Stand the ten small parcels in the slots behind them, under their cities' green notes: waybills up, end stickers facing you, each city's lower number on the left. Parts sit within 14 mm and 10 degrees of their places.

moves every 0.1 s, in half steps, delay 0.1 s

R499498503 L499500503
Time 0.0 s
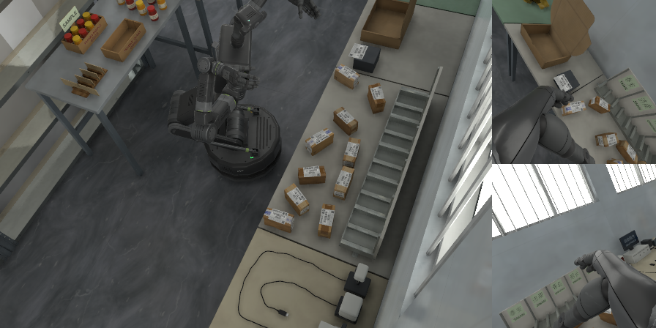C559 R461860570596528506517462409096t515488623i521606624m504606625r487607622l472604602e395916542 L526879673529544415424456452096t515512623i521394624m504394625r487393622l472396602e490888768

R499496503 L501500502
R499494503
R497490503e497492499 L501500502e497496503
R497486503e495488498 Le496492506
R497482503e495482498 Le494490507
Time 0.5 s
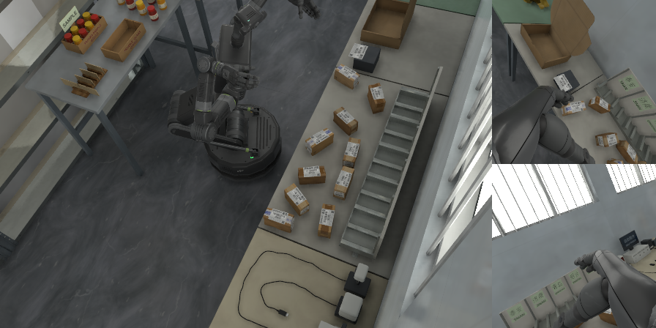C559 R460858570596528507517462409096t515488623i521606624m504606625r487607622l472604602e394915542 L526879673529544415424457452096t515512623i521394624m504394625r487393622l472396602e490887769

R499478503e495480498 Le494490507
R499476503e492476497 L502502504e493486509
R499472503499500498500e490472498 Le491484510
R497468503e490468498 Le490482511
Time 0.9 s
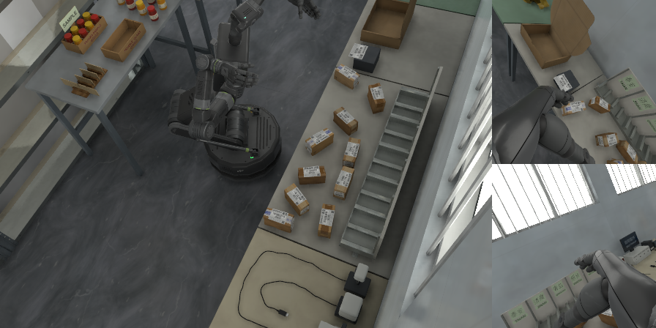C559 R460854570596528507517462409096t515488623i521606624m504606625r487607622l472604602e392910542 L526879673529544415424457452096t515512623i521394624m504394625r487393622l472396602e488884770

R499466503e490464498 Le491480508
R501464502e488460498 Le489478509
R501462502e488458498 Le489476509
R501458502e488456498 Le489476509
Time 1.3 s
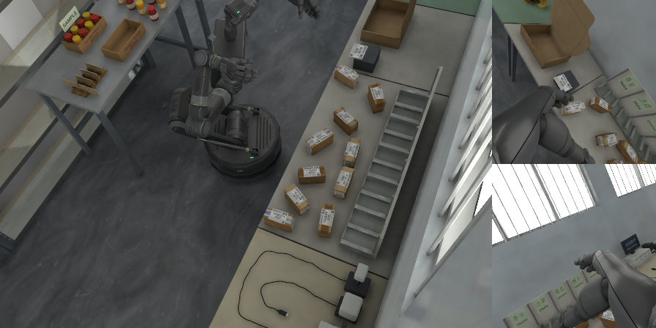C559 R459846570596527506517461409096t515488623i521606624m504606625r487607622l472604602e390902542 L526880673529544415424457452096t515512623i521394624m504394625r487393622l472396602e486880772

R502456504e487452499 L501500502e489474509
R502456504e487450499 Le489474509
R501456502e487450499 Le489474509
R503454501e487450499 Le489472509
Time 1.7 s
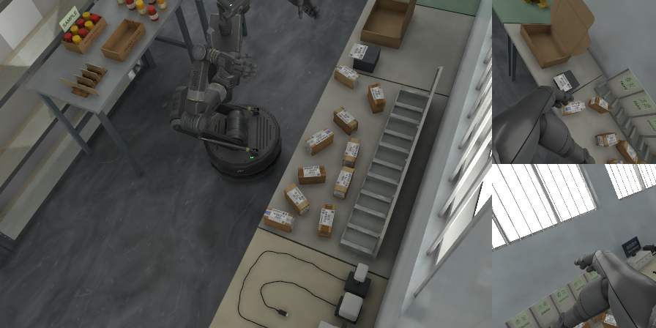C559 R459838570596527506517461409096t515488623i521606624m504606625r487607622l472604602e387892542 L526879673529544415424457452096t515512623i521394624m504394625r487393622l472396602e484875774

R503450503e487446499 Le488470507
R503450503e487446501 Le490472507
R503450503e486446502 Le490474507
R503450503e486448502 Le492474506
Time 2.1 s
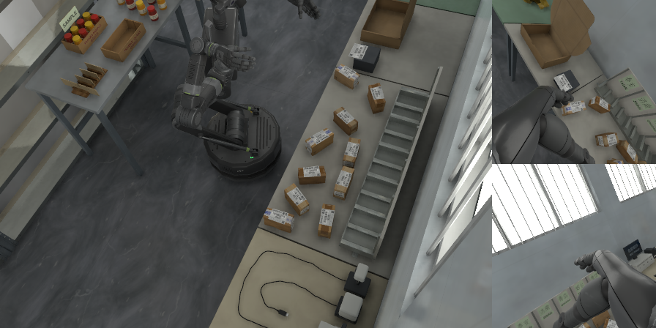C559 R459827570596527506517461409096t515488623i521606624m504606625r487607622l472604602e384880542 L526880673529544415424457452096t515512623i521394624m504394625r487393622l472396602e481869776

R503452503e487448501 Le492474506
R503452503e489448500 Le493472505
R505454502e491448500 L501500502e493472505
R505456502e493450499 L501500502e495472504
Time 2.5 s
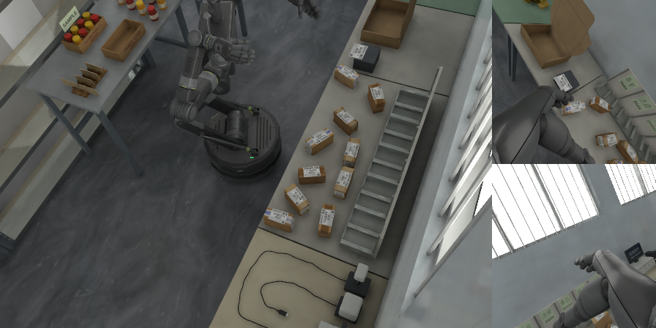C559 R459818570596527506517462409096t515488623i521606624m504606625r487607622l472604602e381870542 L526880673529544415424457452096t515512623i521394624m504394625r487393622l472396602e480863777

R505456502e495452498 Le495472504
R503458503501500502500e497454497 Le495472504
R503460503e497456499 Le497476503
R503462503e496460500 L503498503e499480503
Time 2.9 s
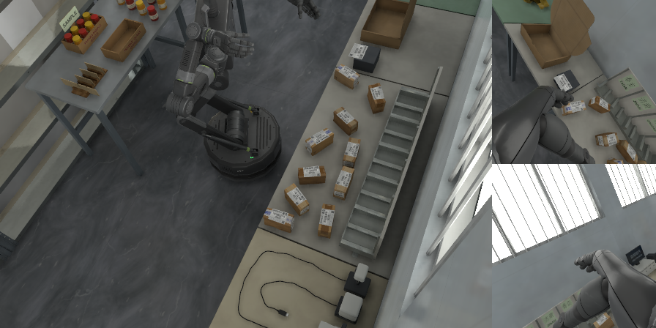C559 R460809570596527506517462409096t515488623i521606624m504606625r487607622l472604602e380860542 L526880673529544415424457452096t515512623i521394624m504394625r487393622l472396602e479858778

R505464502e496464500 Le499482503
R505468502e496468500 Le498482501
R503472503e496472500 L501500502e500484500
R503474501e496474500 Le500486500
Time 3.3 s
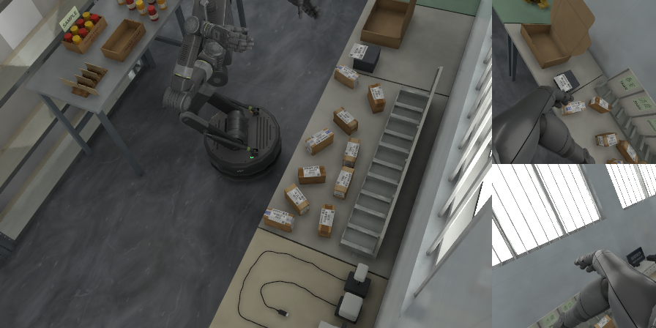C559 R460803570596528507517462409096t515488623i521606624m504606625r487607622l472604602e380853542 L526879673529544415424457452096t515512623i521394624m504394625r487393622l472396602e479854778

R503476501e497480499
R503480503e498482501 Le500492500
R503484503e496484502 Le500492500
R502488504e496488502
